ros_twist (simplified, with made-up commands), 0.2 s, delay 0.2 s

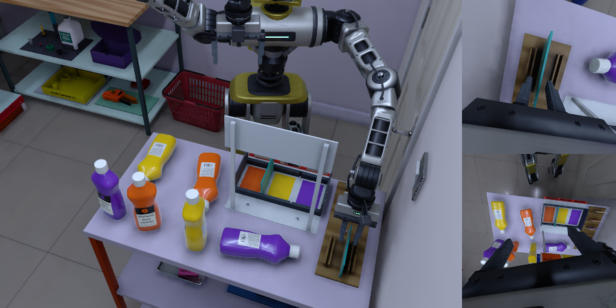R 319 -124 422, 0 0 -100, 0 100 0, 110. L 655 187 63, 24 -9 -97, -32 -95 0, 28. Base. Camera 1347 -135 1103, -70 0 -72, -1 100 0

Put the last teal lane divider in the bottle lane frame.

right_twist: {linear: {x: 0.000, y: 0.000, z: 0.000}, angular: {x: 0.00, y: 0.00, z: 0.00}}
right_gripper: {position: 0.110}
left_twist: {linear: {x: -0.002, y: 0.000, z: -0.002}, angular: {x: 0.00, y: 0.00, z: 0.00}}
left_gripper: {position: 0.000}
cmd_vel: {linear: {x: 0.000, y: 0.000}, angular: {z: 0.00}}
